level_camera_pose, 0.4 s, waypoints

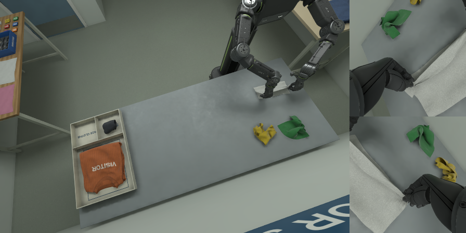R 621 1135 594, -14 93 35, 33 37 -87, 0, tips 13 40 104, 19 46 107, 3 40 105, -10 38 102, -23 40 92. L 823 1134 642, -7 93 37, -17 -37 91, 0, tips 11 -35 104, 19 -41 105, 3 -40 106, -10 -38 102, -23 -40 92. Base. Camera 1187, -6 93 35, 100 7 0
R655784398486593535533537413000t500500500i500500500m500500500r500500500l500500500 L706783410493593537483463591000t500500500i500500500m500500500r500500500l500500500 B500500500

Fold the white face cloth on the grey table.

R654784398485591540531542415000t507539470i496471484m502488493 L707783411492591542484458589000t508459471i496524486m502515491
